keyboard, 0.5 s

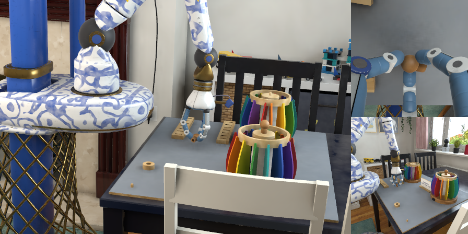R 94 595 1739, -6 99 -10, -52 -12 -85, 19, tips 0 -16 146, 15 9 146, -16 9 146. Base. Camera 640, 1 29 96, 100 -4 0

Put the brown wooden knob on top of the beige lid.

> d1 r13 w1 x14
